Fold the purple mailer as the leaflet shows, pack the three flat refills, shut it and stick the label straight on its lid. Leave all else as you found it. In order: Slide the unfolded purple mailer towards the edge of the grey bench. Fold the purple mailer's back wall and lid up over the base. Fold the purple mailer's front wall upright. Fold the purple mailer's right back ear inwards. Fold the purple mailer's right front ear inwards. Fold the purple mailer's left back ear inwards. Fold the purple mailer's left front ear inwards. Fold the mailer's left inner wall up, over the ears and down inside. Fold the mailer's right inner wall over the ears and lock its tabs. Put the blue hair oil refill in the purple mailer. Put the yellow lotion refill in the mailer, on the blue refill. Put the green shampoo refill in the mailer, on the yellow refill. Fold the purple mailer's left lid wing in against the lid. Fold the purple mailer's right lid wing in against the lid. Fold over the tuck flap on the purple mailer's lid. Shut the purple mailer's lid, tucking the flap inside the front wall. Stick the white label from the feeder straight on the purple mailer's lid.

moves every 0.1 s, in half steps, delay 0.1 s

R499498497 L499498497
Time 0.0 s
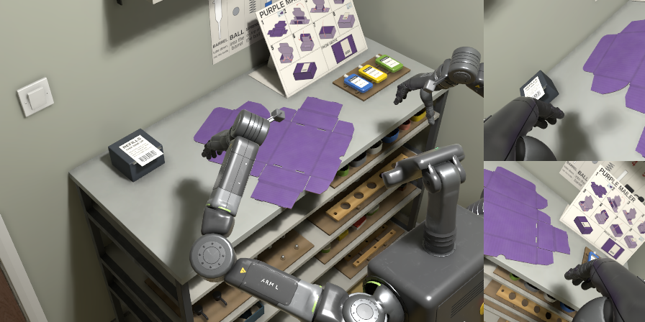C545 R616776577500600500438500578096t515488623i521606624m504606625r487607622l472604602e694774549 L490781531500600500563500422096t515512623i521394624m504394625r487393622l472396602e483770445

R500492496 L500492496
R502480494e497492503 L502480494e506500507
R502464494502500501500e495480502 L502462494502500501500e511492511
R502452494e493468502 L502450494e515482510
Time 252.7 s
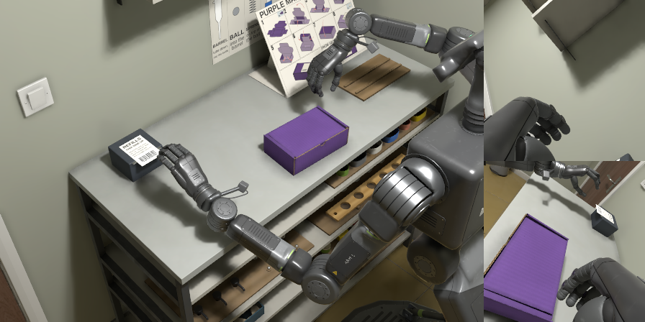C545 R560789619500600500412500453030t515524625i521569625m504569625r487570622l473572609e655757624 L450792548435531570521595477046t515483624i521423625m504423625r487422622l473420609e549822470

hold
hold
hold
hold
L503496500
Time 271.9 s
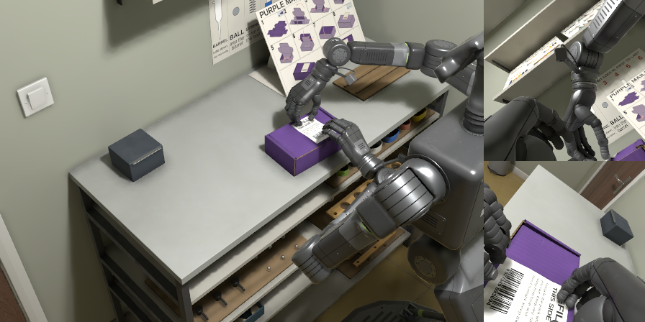C545 R544803602499600500412499452025t517528624i521568625m504567624r487570622l473572609e640764620 L562797581439531573520595476019t515470625i521436626m503436625r487435621l473433609e543818482

Rt498498501
hold
L497500500
Rt498497500 L497500503
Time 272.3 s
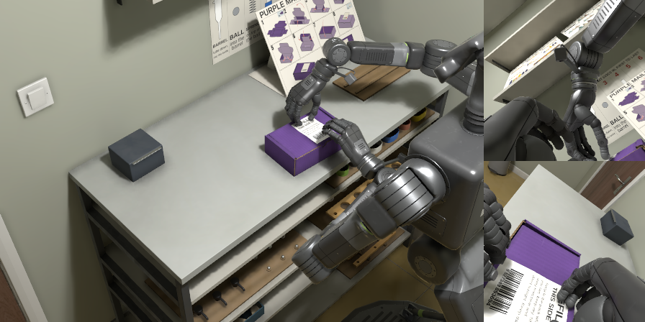C545 R544803602500600500412500452025t517528624i521568625m504568625r487570622l473572609e640764620 L562798581439531573520595476019t515470625i521436626m503436625r487435621l473433609e543818482

hold
Ri500501500 L499500501
hold
Ri500501501
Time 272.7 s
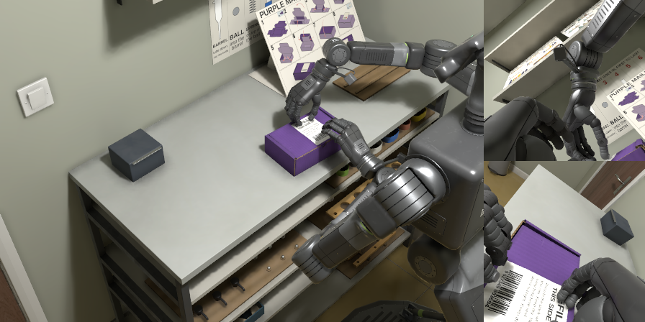C545 R544803602499600500412499452025t517527624i521568625m504567624r487570622l473572609e640764620 L562798581439531573520595476019t515470625i521436626m503436625r487435621l473433609e543818482

L500500497
L505500491500502500500
L514502485500504500500
L518502481500504500500
L518506481500504500500r500501500l500501500
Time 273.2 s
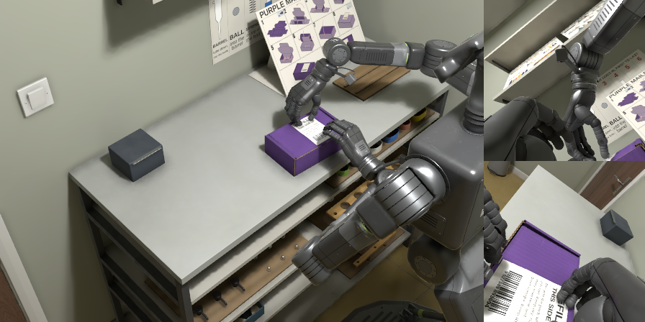C545 R543803602499600500412499452025t517527624i521568625m504567625r487570622l473572609e640764620 L564798579440531574519595475019t515470625i521436626m503436625r487435621l473433609e543818480

L516520482500504500500
L512538487500504500500t500498500i500501500r500502500l500502500
L503558497i500502500m501502500e502502489
L495566506e501500496
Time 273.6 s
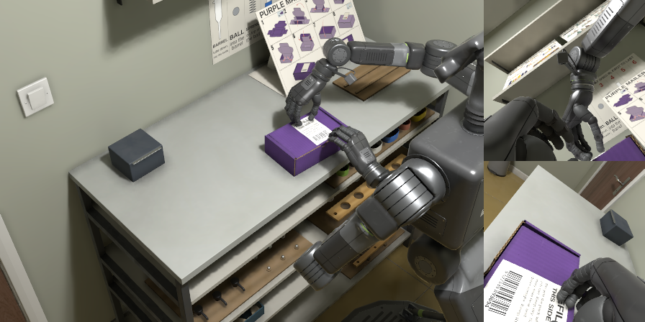C545 R544803602499600500412499452025t517527624i521568625m504567625r487570622l473572609e640764620 L567803576442531576518595475018t515469625i521437626m503436625r487437621l473435609e544819476

R506512497 L489548515
R510512493 L488522516
R514512488 L492504512
R516512485500500497500
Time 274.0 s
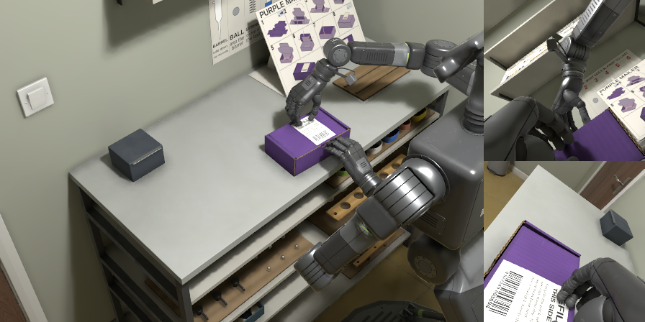C545 R544803601499600500412499452026t514527624i521568625m504568625r487570622l473572609e641764620 L565812579442531576518595475015t515468625i521438625m504438625r487437621l473435609e544819477

R515512484
R515512484
R514512485500500497500 Li499499500
R514512485
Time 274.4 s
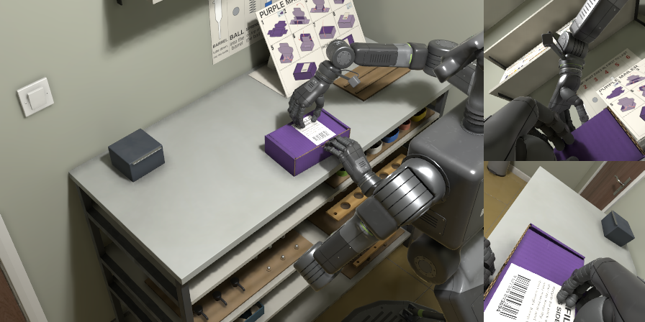C545 R546803599499600500412499453027t514526624i521568625m504568625r487570622l473572609e643765621 L565812579442531576518595475015t515468625i521438625m504438625r487437621l473435609e544819477

R514512485
R515512484
R515512484500500497500
R515510484 Li501499500
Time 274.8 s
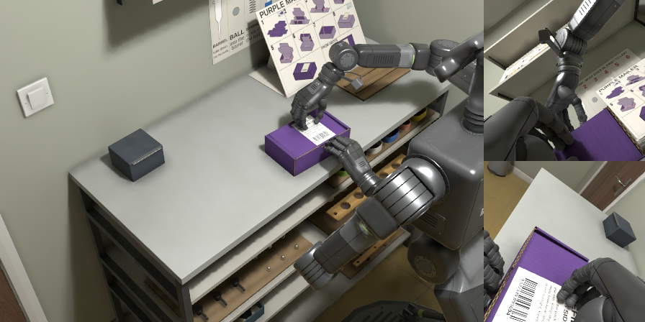C545 R548804597499600500412499453027t513527624i521568625m504568625r487570622l473572609e645765621 L565812579442531576518595475015t515468625i520438625m504438625r487437621l473435609e544819477

R515510484
R515510484500500497500
R514510485
R514510485
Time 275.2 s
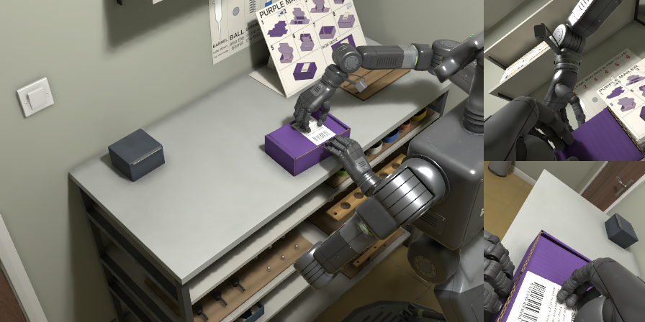C545 R550804594499600500412499453027t513526624i521568625m504568625r487570622l473572609e646765622 L565812579442531576519595475015t515468625i521438625m504438625r487437621l473435609e544819477

R514510485e509496503
R515510484500500497500
R515510484
R514508485
